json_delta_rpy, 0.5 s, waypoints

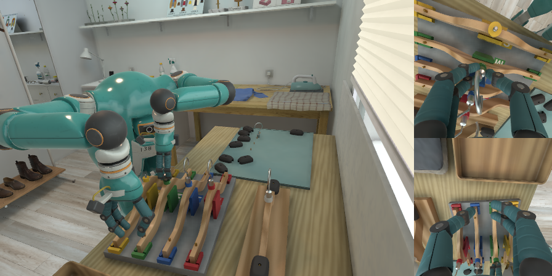R 569 -345 174, 0 1 -100, -88 -47 0, 27, tips 0 -22 146, 12 21 147, -12 22 147. L 412 -135 151, -5 -8 -100, -68 73 -2, 6, tips 0 12 145, 12 -14 146, -12 -8 146. Base. Camera 1004 -512 563, -66 63 -40, 71 70 -7

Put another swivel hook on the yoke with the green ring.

{"right": {"position": {"x": 0.1, "y": 0.0, "z": 0.0}, "thumb": {"thumb_x": 0.0, "thumb_y": 0.0, "thumb_z": 0.1}, "index": {"index_x": 0.0, "index_y": 0.1, "index_z": -0.1}, "middle": {"middle_x": 0.0, "middle_y": 0.1, "middle_z": -0.1}}, "left": {"position": {"x": 0.1, "y": 0.0, "z": -1.1}, "rotation": {"roll": 0.1, "pitch": 0.0, "yaw": 0.3}, "grip": 0.17, "thumb": {"thumb_x": 0.0, "thumb_y": 6.5, "thumb_z": 0.0}, "index": {"index_x": 0.0, "index_y": -6.3, "index_z": 0.0}, "middle": {"middle_x": 0.0, "middle_y": -11.3, "middle_z": 0.8}}, "base": {"forward": -0.1, "left": 0.1, "turn_left": 0.0}}
